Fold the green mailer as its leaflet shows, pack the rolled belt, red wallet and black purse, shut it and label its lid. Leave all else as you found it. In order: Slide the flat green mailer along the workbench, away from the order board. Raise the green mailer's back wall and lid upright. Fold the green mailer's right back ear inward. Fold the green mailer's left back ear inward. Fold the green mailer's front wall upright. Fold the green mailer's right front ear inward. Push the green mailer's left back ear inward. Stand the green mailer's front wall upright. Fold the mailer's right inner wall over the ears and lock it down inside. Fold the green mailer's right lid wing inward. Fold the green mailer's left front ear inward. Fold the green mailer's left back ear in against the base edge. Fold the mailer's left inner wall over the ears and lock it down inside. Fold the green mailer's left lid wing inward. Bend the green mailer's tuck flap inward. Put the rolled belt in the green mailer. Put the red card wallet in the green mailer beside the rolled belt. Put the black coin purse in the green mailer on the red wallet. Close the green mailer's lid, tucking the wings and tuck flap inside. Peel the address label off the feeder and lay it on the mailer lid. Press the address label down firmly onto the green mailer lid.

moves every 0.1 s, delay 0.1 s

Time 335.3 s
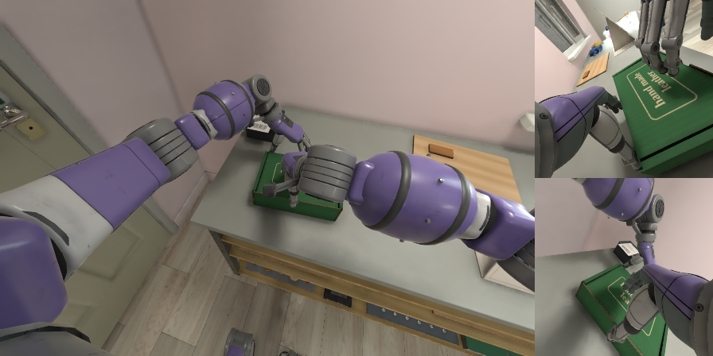C553 R514602326499600504489496599080t515499625i521594625m504595625r487595621e588559272 L516617366499600495402500519095t515508624i521398625m504398626r487398621e455561315 E518553

R515488492t500488498i500511499m500512500r500510500 L499483509t500489500i500512500m500511500r500513500
R525483491499497499500m500510500r500508500 L494471512501497500500t500489500m500511500r500511500
R533483494498492499500i500505499r500506500 L486462511502492500500t500490500i500510500m500511500r500511500
R533489500498488498500 L478462509504487499500t500489500i500511500m500511500r500512500
R529495506497484497500 L475465506505484497500t500488500i500511500m500512500r500512500
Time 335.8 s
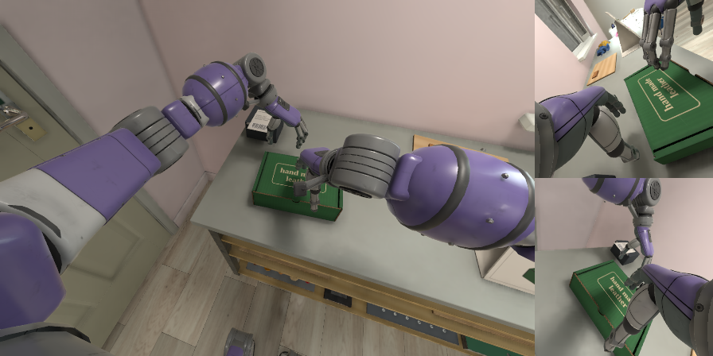C553 R527595323501600502478498598096t515488623i521606624m504606625r487606621e600553265 L511602371500600498400500508064t515493625i521415626m504414626r487415622e446557317 E518553

R526500510497483497500 L477475503505483494500t500489500i500510500m500512500r500512500
R524500511497483497500 L480487502504484492500t500490500i500505500r500505500
R525501510497483497500e511483493 L483495501504484491500t500493500i500506500m500506500r500505500
R526500511497483497500 L484497501505484490500t500497500i500505500m500504500r500502500
R525501510497483497500 L484497501505484490500t500501500i500502500m500502500
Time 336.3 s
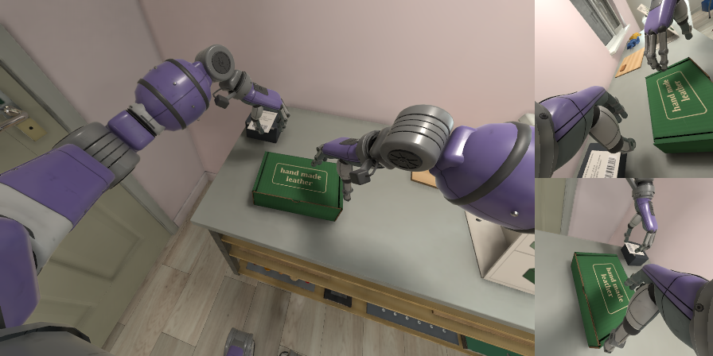C553 R541595328507600497449506586096t515488623i521606624m504606625r487607621e607544260 L501594373513599509403515479038t515480625i521426626m504427626r487427622e426562309 E518553

R524501510497483497500 L484497501505484491500t500490498i500507499m500504499
R525501511497483497500 L484497501505484491500t500498500i500501500m500501500
R526501511497483497500 L484497500505484491500
R525500510497483497500 L484497500504484491500e475503480
R524500510497482496500 L484497501504484491500
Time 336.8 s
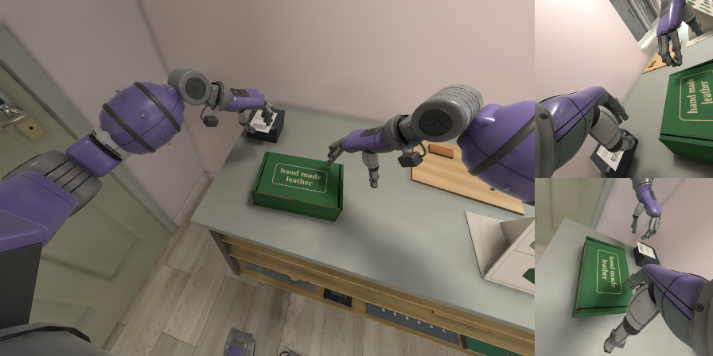C553 R555596334513599494426513566096t515488623i521606624m504606625r487607621e608541261 L493592374525594523418533454034t515477625i521429626m504429626r487427622e411566298 E518553

R524501510497482496500 L485497501505484490500
R524501510497483497500 L485498500505484490500
R521501508498485497500 L485498500505484491500
R517500507499488498500 L485497501505484491500
R511500504499493498500 L487500501506485491500
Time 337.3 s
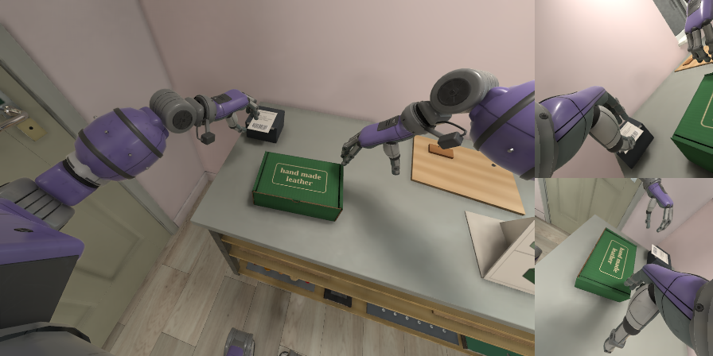C553 R566596338519598495411520541096t515488623i521606624m504606625r487607621e605540265 L485590374531586540442551437034t515478625i521429626m504429626r487427622e405571287 E518553

R505500502499497499500 L489505502507486490500
L493515503509490490500
L498524505512495491500
L502531506513498491500
L504532506513499491500
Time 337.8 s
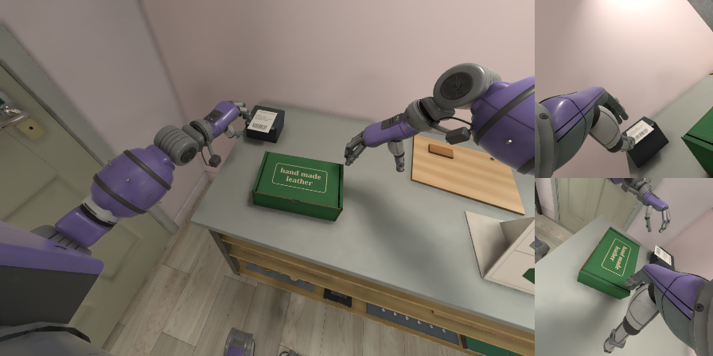C553 R568596339520598494410521539096t515488623i521606624m504606625r487607621e604540266 L482598377538571559462571440034t515478625i521429626m504429626r487427622e412585274 E518553

L504529505512500492500
L503524504510500494500
L502514503507500496500
L501507501
hold
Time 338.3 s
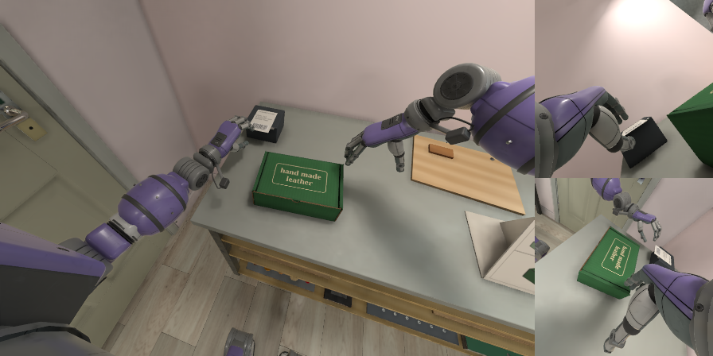C553 R568596339520598494410521539096t515488623i521606624m504606625r487607621e604540266 L484608379545557569469582452034t515478625i521429626m504429626r487427622e417590272 E518553

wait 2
L501500501
L504505506
L507509511
L510508516
L511506517
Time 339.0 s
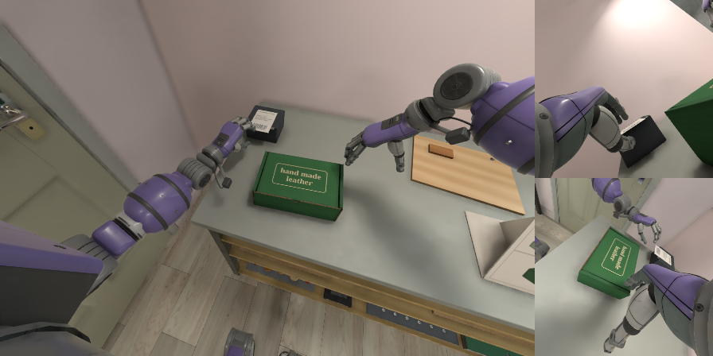C553 R568596339520598494410521539096t515488623i521606624m504606625r487607621e604540266 L486610382545557569469582452034t515478625i521429626m504429626r487427622e421590277 E518553

L510503517
L509501515
L509500514
L508500512
L505500507
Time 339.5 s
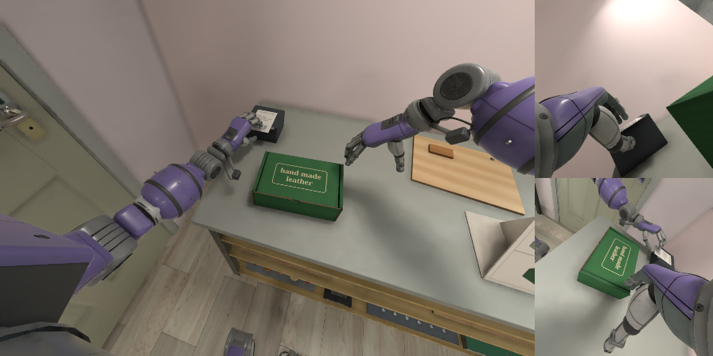C553 R568596339520598494410521539096t515488623i521606624m504606625r487607621e604540266 L491612391545557569469582452034t515478625i521429626m504429626r487427622e427588285 E518553

hold
hold
hold
Lt500495500i500506500m500506500r500505500
hold
Lt500494500i500506500m500506500r500505500
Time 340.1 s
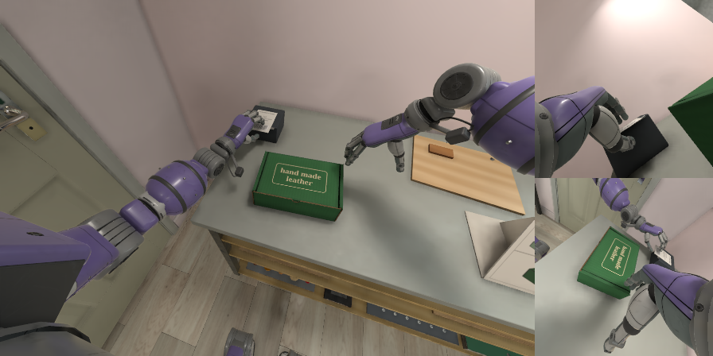C553 R568596339520598494410521539096t515488623i521606624m504606625r487607621e604540266 L492611392545557569469582452029t515476625i521431626m505431626r487430622e427588285 E518553

Lt500495500i500507500m499506500r500505500
Lt500495500i500506500m499506500r500505500
Lt500495500i500507500m500506500r500505500
Lt500495500i500507500m500506500r500506500
Lt499495500i500507500m500506500r500506500
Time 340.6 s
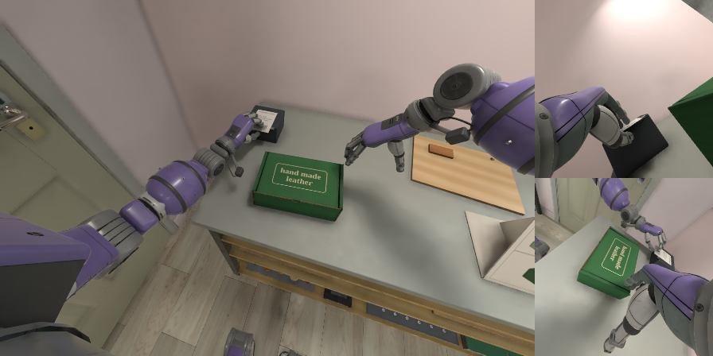C553 R568596339520598494410521539096t515488623i521606624m504606625r487607621e604540266 L492611392545557569469582452012t516468625i521441626m504441626r487437622e427588285 E518553

Lt499495499i500507499m500506499r500506500
Lt500495500i500502499m500504499r500506500
Lt500495500m500501499r500506500
Lt500498499i500504499m500503499r500508500
Lt501494497i499507498m500504498r500507500
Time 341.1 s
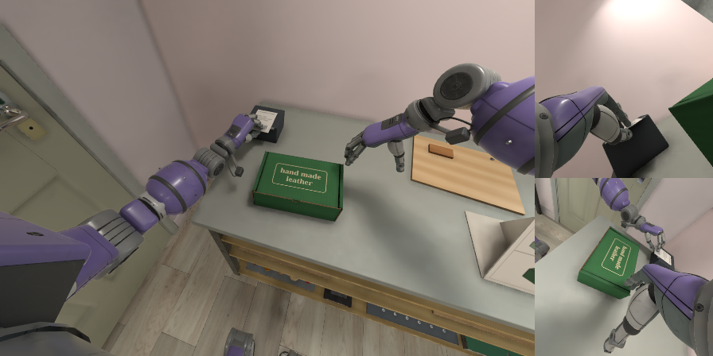C553 R568596339520598494410521539096t515488623i521606624m504606625r487607621e604540266 L492611392545557569469582452004t515463625i521445626m504444626r487447622e427588285 E518553

Lt501490496i499510497m501506497r501503499
L500499500t501488496i499508497m501504498r501504498
L499494499r501504498
L499489497r500503499
L498487494t501491497i499508497m500503499
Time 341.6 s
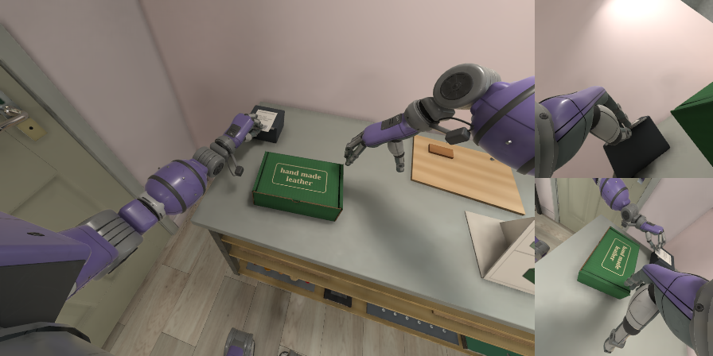C553 R568596339520598494410521539096t515488623i521606624m504606625r487607621e604540266 L492609392545557569469582452000t515460624i521447626m504447625r487450622e426588284 E518553

L496486489i499509497r500502499
L495486486
L495483486
L496477487i500506497
L497470489
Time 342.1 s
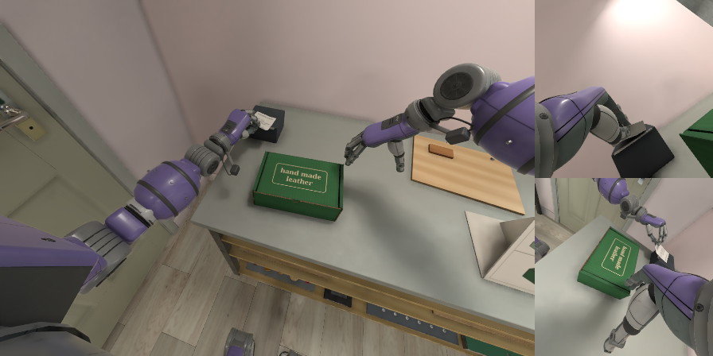C553 R568596339520598494410521539096t515488623i521606624m504606625r487607621e604540266 L490601386544557569469582452000t515460623i520449625m504447625r487453621e421589278 E518553

L498465492
L498466494
L498473496
L499482498
L500491500
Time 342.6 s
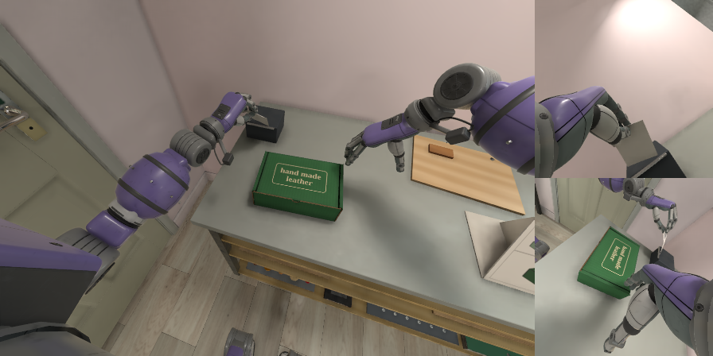C553 R568596339520598494410521539096t515488623i521606624m504606625r487607621e604540266 L489585382544557569469582452000t515460623i521449625m504447625r487453621e418588277 E518553

hold
hold
hold
hold
hold
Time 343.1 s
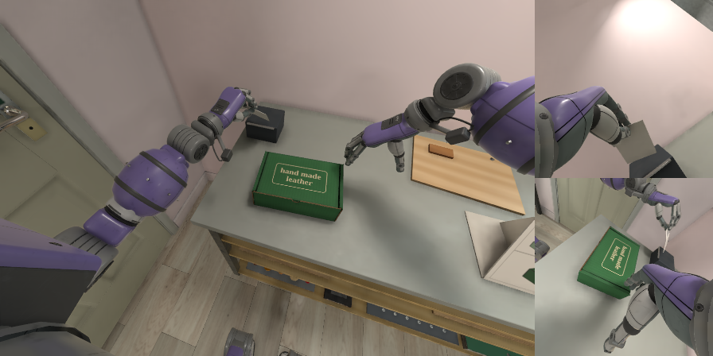C553 R568596339520598494410521539096t515488623i521606624m504606625r487607621e604540266 L489584382545557569469582452000t515460623i521449625m504447625r487453621e418588277 E518553

Le496498502
Le492494504
Le491492505
Le491491505
Le491492504
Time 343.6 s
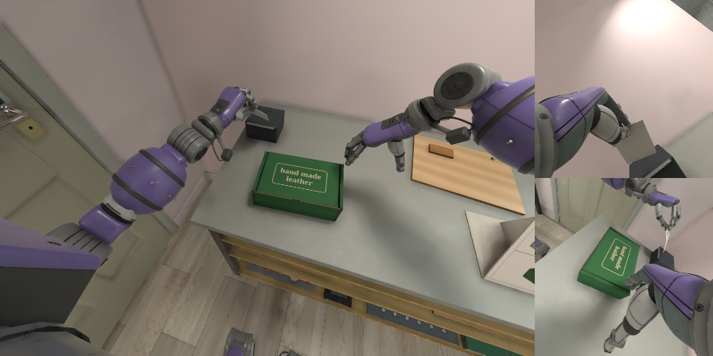C553 R568596339520598495410521539096t515488623i521606624m504606625r487607621e604540266 L489584382545557569469582452000t515460623i521449625m504447625r487453621e415585279 E518553

Le492492505
Le492492505
Le492491505
Le491490506
Le491489506
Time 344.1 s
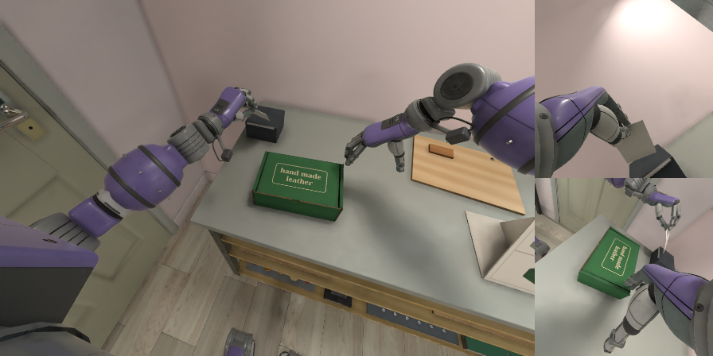C553 R568596339520598494410521539096t515488623i521606624m504606625r487607621e604540266 L489584382544557569469582452000t515460623i521449625m504447625r487453621e411581282 E518553

L502500495e492492503
L507499485500498498500e495499495
L512500473499497497500e499508487
L517499465499496496500e503514481
L519499460499495496500e507517478
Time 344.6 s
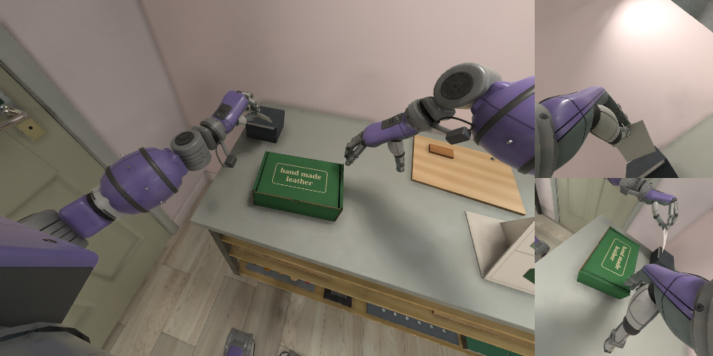C553 R568596339520598494410521539096t515488623i521606624m504606625r487607621e604540266 L492584374544556570473583450000t515460623i521449625m504447625r487453621e409582278 E518553

L519498459499495496500
L519499460499496496500
L520500461499496496500
L521501464499496497500
L523501468499497498500e521517480
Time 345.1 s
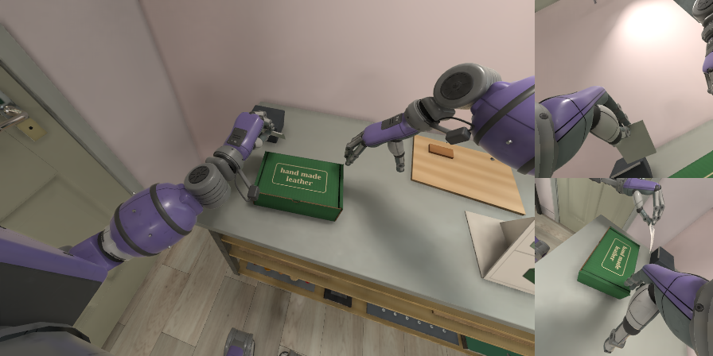C553 R568596339520598494410521539096t515488623i521606624m504606625r487607621e604540266 L503583353542554573484583447000t515460623i521449625m504447625r487453621e417592265 E518553

L526503473499498498500e524516484
L528505477e527515486
L529506481500499499500e527513488
L529506484e526510491
L527506486
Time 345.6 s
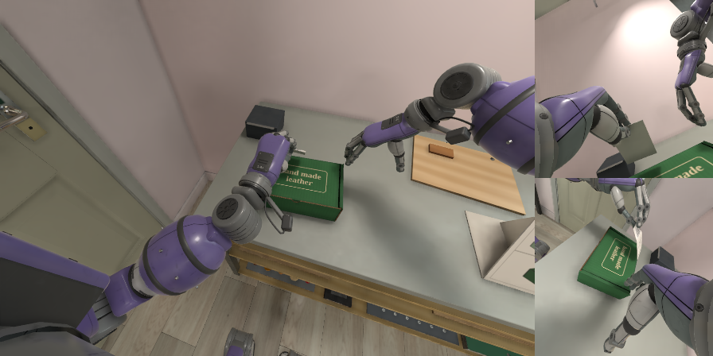C553 R568596339520598494410521539096t515488623i521606624m504606625r487607621e604540266 L517585340541554574488583446000t515460623i521449625m504447625r487453621e431599257 E518553

L524506489
L519505491
L511503495
L503501498
hold
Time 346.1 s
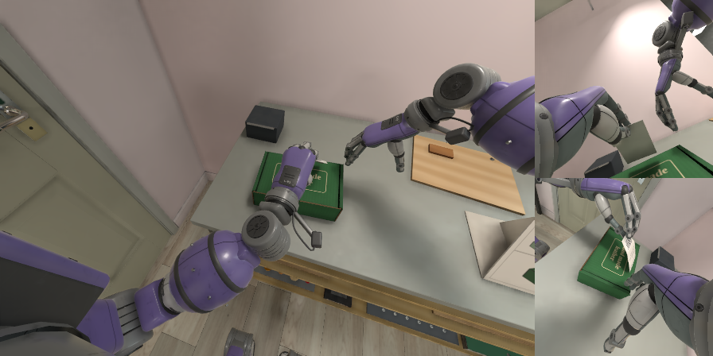C553 R568596339520598494410521539096t515488623i521606624m504606625r487607621e604540266 L527588335541554574488583446000t515460623i521449625m504447625r487453621e438602255 E518553

hold
hold
L500507500
L499513500
L499516497501499500500t503493497i500506498
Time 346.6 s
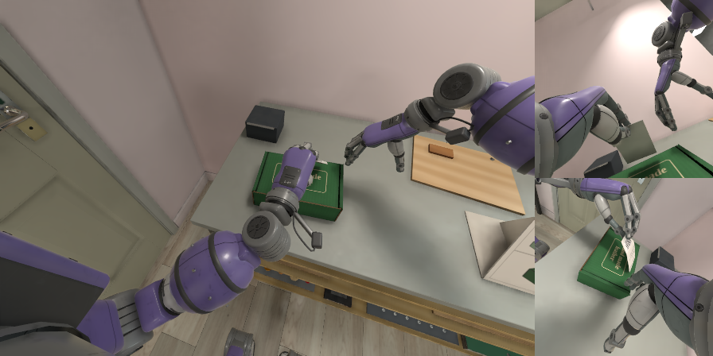C553 R568596339520598494410521539096t515488623i521606624m504606625r487607621e604540266 L527590335541554573488583446000t515460623i521449625m504447625r487453621e438602253 E518553

L499515494502499500500
L499515492503500500500
R498501500 L498514492503500499500e494500492
R488503502 L498514491504500499500
R477505504e492501509 L497515491504500499500
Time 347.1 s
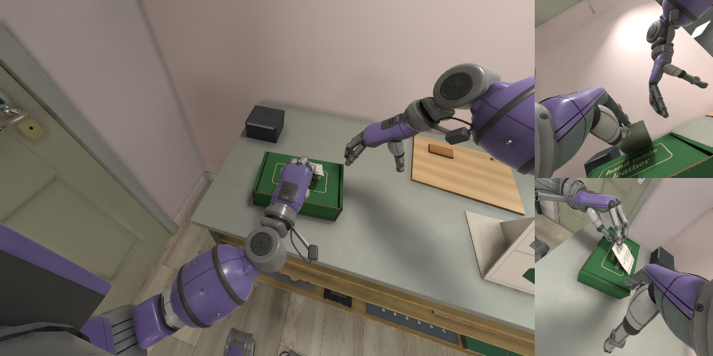C553 R567596339520598494410521539096t515488623i521606624m504606625r487606621e603541267 L526597332541550576489586449000t515460623i522449625m504448625r487453621e436602248 E518553

R468506505e489500512 L498516492504500499500
R465506506 L498515494504500499500
R464508505 L498515495503500499500
R465508505 L499514495502500499500
R472511504 L500509497
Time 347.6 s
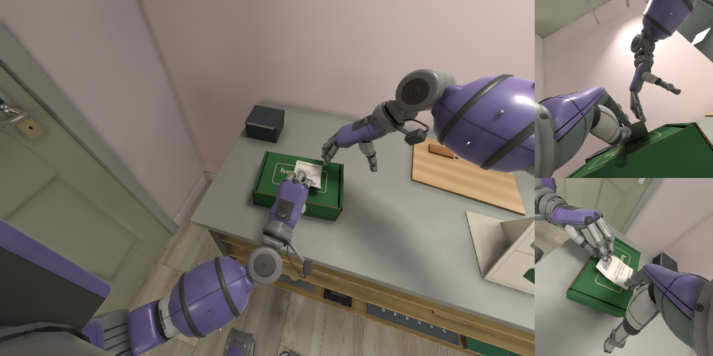C553 R550599342520598494410521539096t515488623i521606624m504606625r487606621e596542274 L525605328542544579491589455000t515460623i522449625m504448625r487453621e434601247 E518553

R481514503 L500503499501500500500
R491516502
R497515501
R500509500
R501505499 Lt501492498i499505498m500502499r501502499
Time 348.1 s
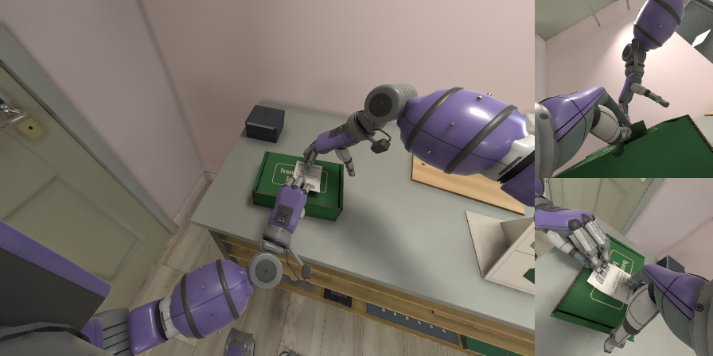C553 R542606343520598495410520539096t515488623i521606624m504605625r487606621e592546276 L525606328542543580491590456000t516460623i522449625m504448625r487452621e434601248 E518553

hold
Rm500502500
hold
L500500501
hold
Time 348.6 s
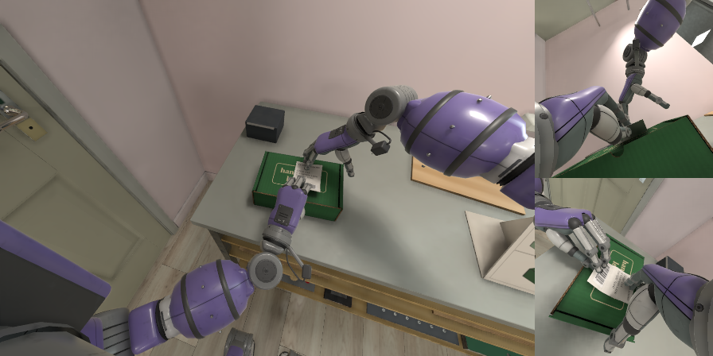C553 R542606343519598495410519539096t515488623i521606624m504605625r487606621e592546276 L525606328542543580491590456000t515460623i521449625m504448625r488452621e434601248 E518553

Rm499503501
hold
hold
hold
Rm500504500
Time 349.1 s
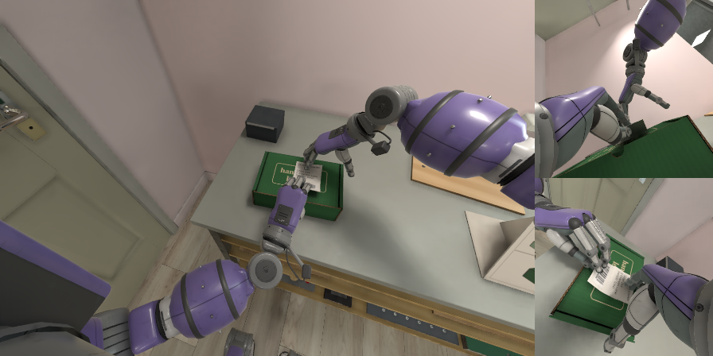C553 R542606343519598496410519539096t515488623i521606624m504605626r487606621e592546276 L525606328542543580491590456000t516460623i521449625m504448625r488452621e434601248 E518553

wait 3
Rm499505499
Lt500493498m500501500r500503498
hold
hold
Rm500505500
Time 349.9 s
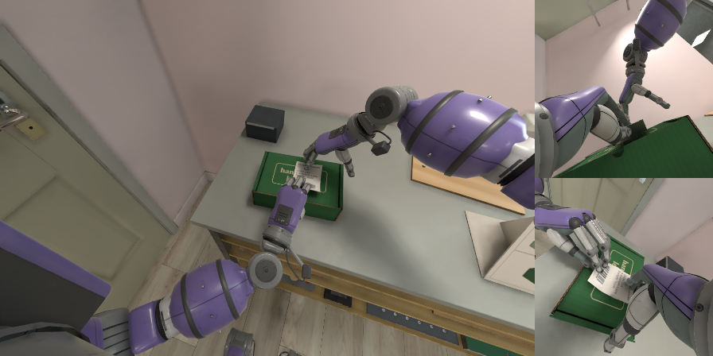C553 R542606343519598495410519539096t515488623i521606624m504606625r487606621e592546276 L525606328542543580491590456000t515460624i521449625m504448625r487453621e434601248 E518553

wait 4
Rm499506500
hold
hold
hold
L500500501t500495499i500504499r501502499
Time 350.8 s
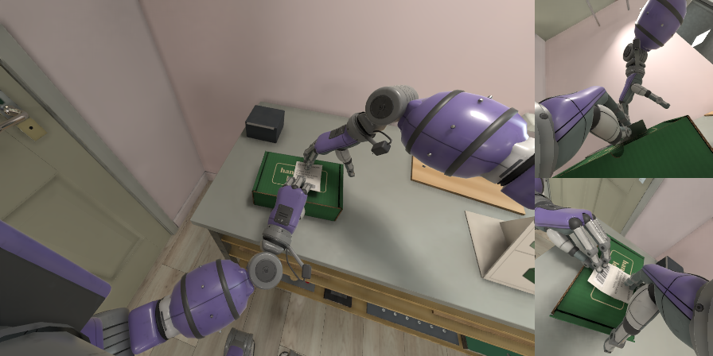C553 R542606343519598496410519539096t515488623i521606624m504606626r487606621e592546276 L525606328542543580491590456000t515460624i521449625m504448625r487453620e434601248 E518553

L500499501t500499500i500501500m500501500r500501500
L500498501t500501500i500499500m500499500r500499500
L500498501t500502500i500498500m500498500r500498500
L500498501t500502500i500498500m500497500r500497500
Rm500506499 L500498501t500503500i500497500m500497500r500497500
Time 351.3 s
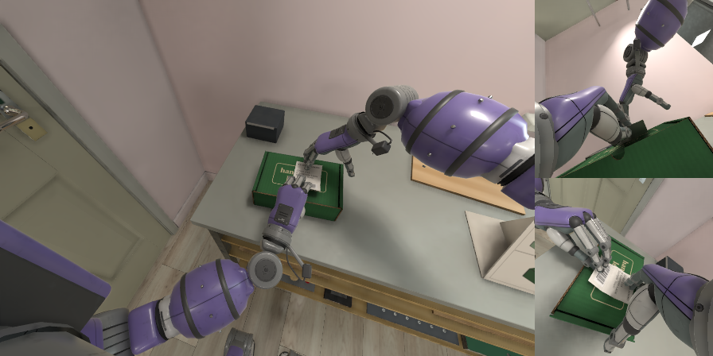C553 R542606343519598496410519539096t515488623i521606624m504606626r487606621e593546276 L525605328542543580491590456000t515461624i521447625m504446625r487451621e434601248 E518553

L500498500t500508500i500491500m500492500r500491500
L500498500t500513500i500488500m500489500r500486500
L500497500t500514500r500488501
Lt500511499m500495500r500491501
Rm499506499 L499498497
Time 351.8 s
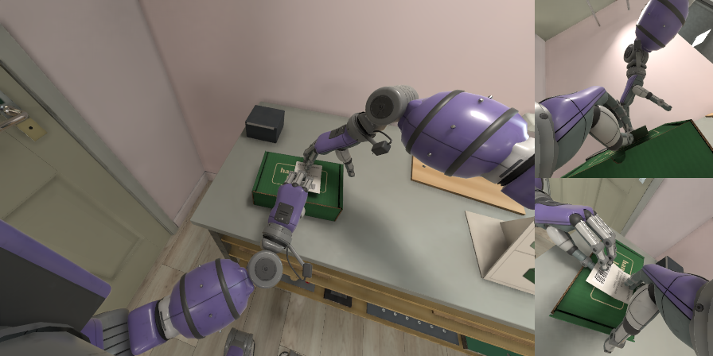C553 R542606343519598495410519539096t515488623i521606624m505607625r487606621e592546275 L525604328542543580491590456026t514476624i521435625m504435625r487437621e434601247 E518553

L498499495r500497500
Rm498504500 L497500491t501500500
Rm498502500 L496500488
Rm497500501 L495500485t502498501
R502503500m497499501 L494500482t502497501
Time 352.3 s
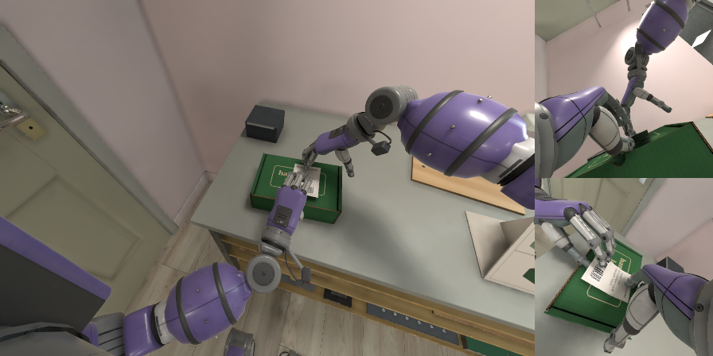C553 R542606343519598495410519539096t515487623i521606624m505611624r487606621e592546275 L523604325542543580491590457030t514479624i521434626m504434625r487434621e432601245 E518553

R502497499m497497501 L493501479t502496500
R501492496m497496501 L491500481t501496500
R498492489m500496501e508492496 L485497489t501497500
R496496482 L478494498t501498500
R495501480m502499500 L471492504t500498500
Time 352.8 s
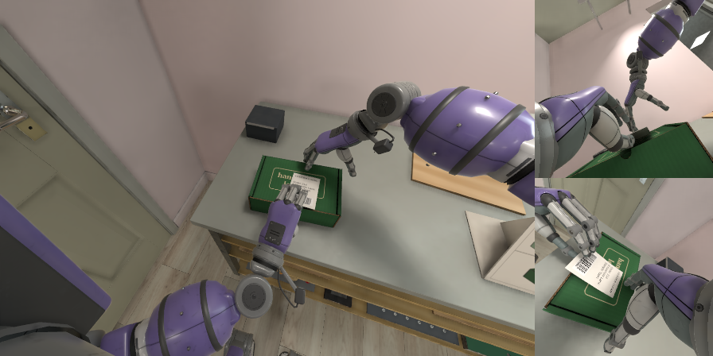C553 R542603339520598495410521539096t515487623i521606624m503607625r487606621e595544274 L517603316542543580491589456025t516474624i521434626m504434625r487433621e424598240 E518553

R496505482m501499500 L465490507
R498509490 L464489507
R499511496 L463489506t499500500
R500507500 L464490506
R500504499m500501500 L464490506
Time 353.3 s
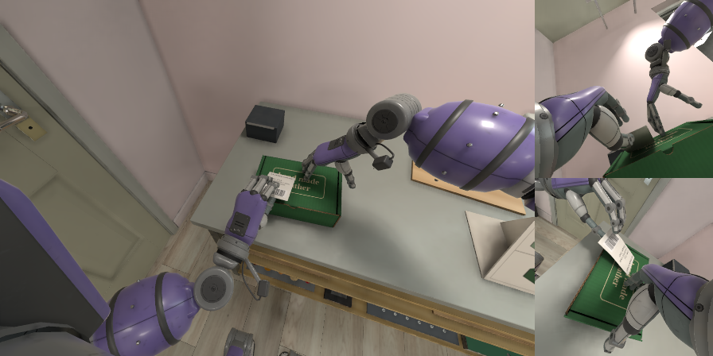C553 R540606334520598495410520539096t515488623i521606624m504605625r487606621e598546271 L499597319542543580491589456024t516473624i521434626m504434625r487433621e406587242 E518553

R501498498 L470491506t499501500
R500492496 L478493505
R497491489 L488496502t499501500
R496495481
R496501479 L500500500t500501500
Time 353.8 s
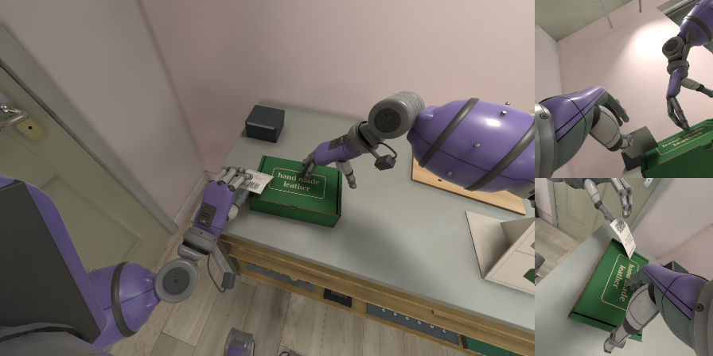C553 R539604330520598495410521539096t515488623i521606624m504606625r487606621e600544269 L487593321542543580491589456025t515474624i521434626m504434625r487433621e397580243 E518553

R496505482
R497510490e503501496
R499512496
R500508500
R501503500
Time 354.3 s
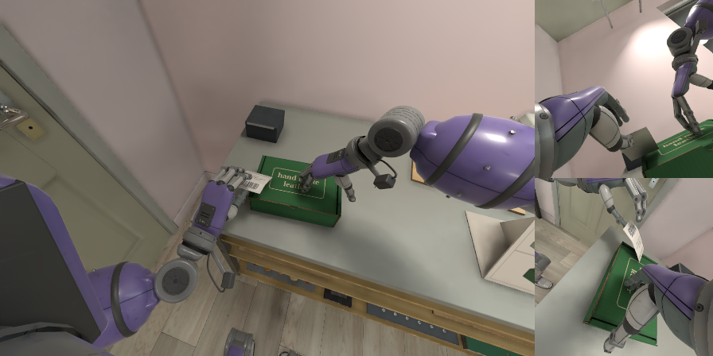C553 R538607324520598495410520539096t515488623i521606624m504605625r487606621e602545267 L487594322542543580491590456025t515475624i521434626m504434625r487433621e397580243 E518553

R501493500
R503481499m500502500
R512473497
R525473494 Lt501499500
R537477491
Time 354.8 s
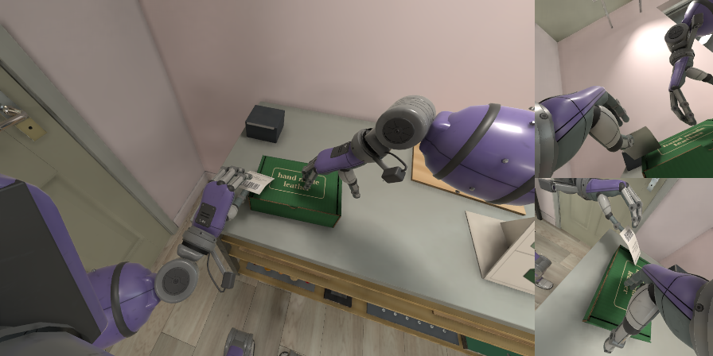C553 R542599323520598495410521539096t515488623i521606624m504607625r487606621e606541264 L487594321542543580491590456025t515475624i521434626m504434625r487433621e397580243 E518553

R544480490m500499500
R546482489e520487471
R544483489e517488473
R538485491e513490477
R527490494e508494485
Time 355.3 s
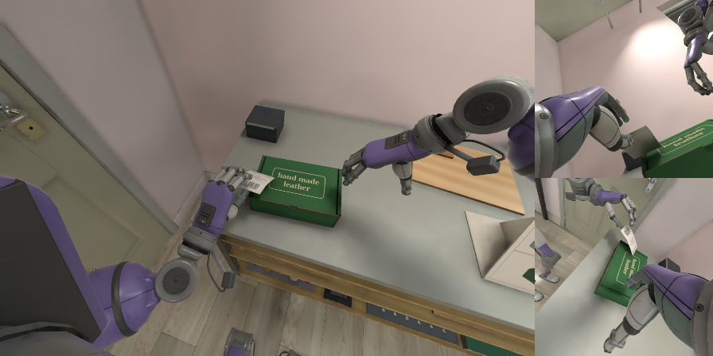C553 R564588318520598495410520539096t515488623i521606624m504606625r487606621e615535250 L487594322542543580491590456025t515474624i521434626m504434625r487433621e397580243 E518553

R515494497
R505499499
Lt499500500
hold
R500500500
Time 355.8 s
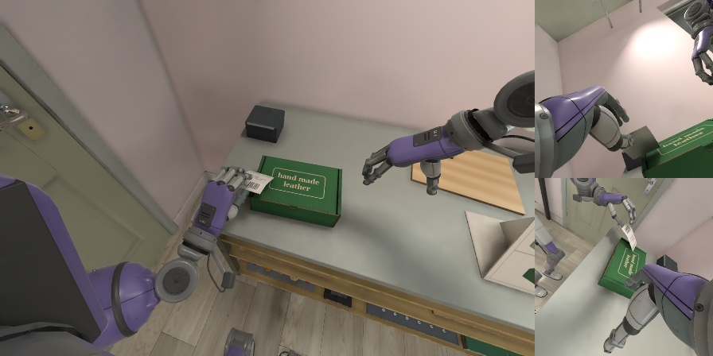C553 R570586317520598494410521539096t515488623i521606624m504606625r487606621e616534248 L487594322542543580491589456025t515474624i521434626m504434625r487433621e397580243 E518553

hold
hold
hold
hold
hold
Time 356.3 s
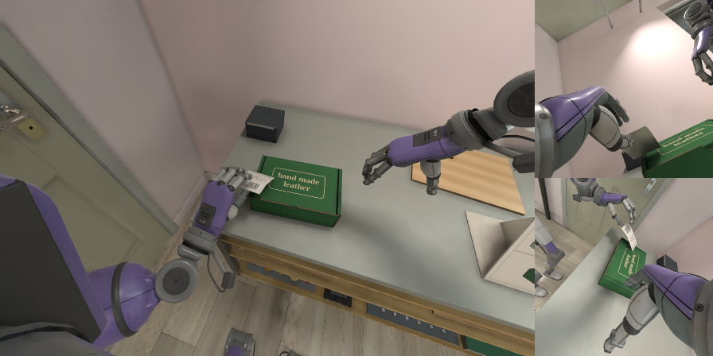C553 R570586317520598494410521539096t515488623i521606624m504606625r487606621e616534247 L487594322542543580491589456025t515474624i521434626m504434625r487433621e397580243 E518553

hold
Lt501501501
hold
hold
hold
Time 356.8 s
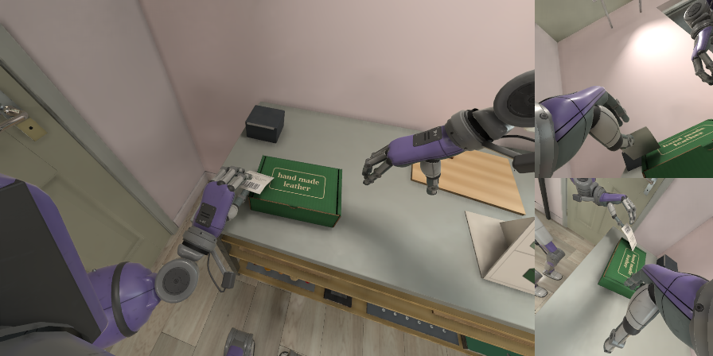C553 R570586317520598494410521539096t515488623i521606624m504606625r487606621e616534247 L487594322542543580491589456026t515475625i521434626m504434625r487433621e397580243 E518553

hold
Lt500499499
hold
hold
Lt499500500
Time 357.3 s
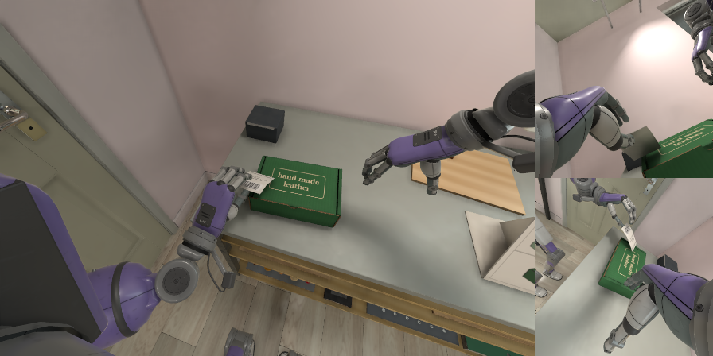C553 R570586317520598494410521539096t515488623i521606624m504606625r487606621e616534248 L487594322542543580491589456025t516474624i521434626m504434625r487433621e397580243 E518553

hold
Lt499501500
hold
hold
hold
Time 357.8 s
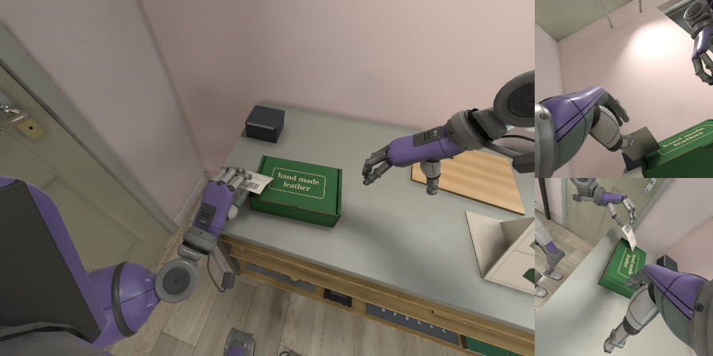C553 R570586317520598494410521539096t515488623i521606624m504606625r487606621e616534248 L487594322542543580491589456026t515475624i521434626m504434625r487433621e397580243 E518553

hold
hold
Lt500499500
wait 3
L501495502t501500500
L502489503
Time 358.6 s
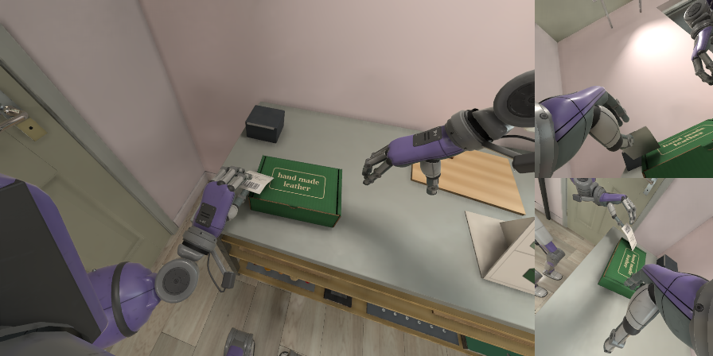C553 R570586317520598494410521539096t515488623i521606624m504606625r487606621e616534248 L487594322542543580491589456025t515474624i521434626m504434625r487433621e397580243 E518553

L503487504
L503488504
hold
hold
L500499500
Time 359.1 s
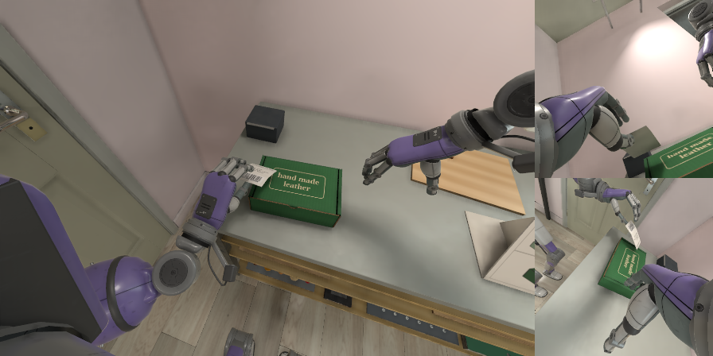C553 R570586317520598494410521539096t515488623i521606624m504606625r487606621e616534248 L488589323542543580491589456025t515474624i521434626m504434625r487433621e397580244 E518553

Lt499500500
L500500500
hold
hold
hold
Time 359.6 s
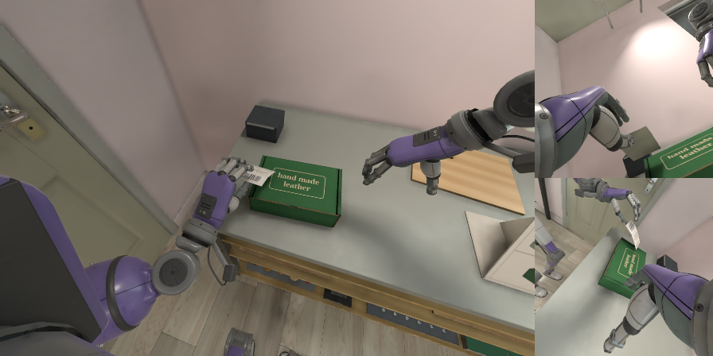C553 R570586317520598494410521539096t515488623i521606624m504606625r487606621e616534248 L488588323542543580491589456025t515474624i521434626m504434625r487433621e397580244 E518553

hold
hold
hold
R499502503 L510500502499498500500
R499504506 L520500505498497501500
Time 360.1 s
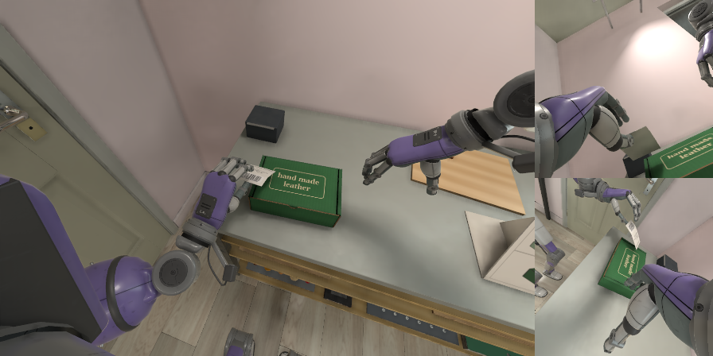C553 R570586317520598494410521539096t515488623i521606624m504606625r487606621e616534248 L489588323541543580491589456025t515474624i521434626m504434625r487433621e399582244 E518553

R498505509 L527499507498496501500
R498506510 L528499507498495501500t500501500
R497506511 L528499507499495500500
R497507512 L527499506499496500500
R498507512 L526499505498497501500t501500500
